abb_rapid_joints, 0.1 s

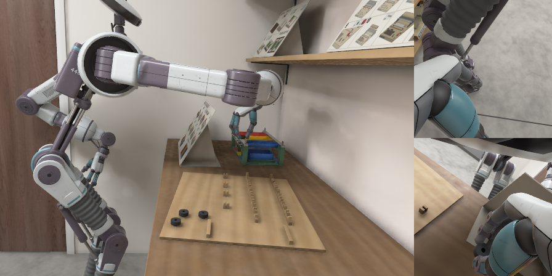R joints 108 46 -86 91 119 -105 -113, 641 -226 978, -1 0 -100, -95 30 1, 18, tips 21 39 153, 33 78 155, 9 76 154. L joints -34 35 8 128 49 -87 -62, -4 355 619, -53 33 -78, -1 92 40, 119, tips 21 14 152, 30 -130 154, 6 -130 154. Torso joints 455. Base. Camera -115 -1417 1280, 42 88 -23, 91 -42 6
T_ROB_R: MoveAbsJ [108.4,45.8,-86.3,91.3,118.9,-105.0,-112.7], vmax, fine, tool0;
T_ROB_R: g_MoveTo 18.3;
T_ROB_R: Set_thumb [21.5,38.6,152.7];
T_ROB_R: Set_index [33.5,78.3,154.6];
T_ROB_R: Set_middle [8.8,76.3,153.6];
T_ROB_L: MoveAbsJ [-34.4,35.3,7.8,127.9,49.5,-86.9,-61.5], vmax, fine, tool0;
T_ROB_L: g_MoveTo 119.0;
T_ROB_L: Set_thumb [21.4,13.5,151.9];
T_ROB_L: Set_index [29.9,-129.6,153.6];
T_ROB_L: Set_middle [5.8,-130.1,154.5];
Set_torso [454.8];
Set_base [0.0,0.0,0.0];

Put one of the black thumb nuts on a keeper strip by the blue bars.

T_ROB_R: MoveAbsJ [108.8,41.1,-86.6,85.3,118.8,-104.0,-112.4], vmax, fine, tool0;
T_ROB_R: g_MoveTo 3.3;
T_ROB_R: Set_thumb [23.5,49.5,149.7];
T_ROB_R: Set_index [32.5,71.3,152.6];
T_ROB_R: Set_middle [8.8,73.3,152.6];
T_ROB_L: MoveAbsJ [-34.4,35.2,7.8,127.9,49.4,-86.8,-61.6], vmax, fine, tool0;
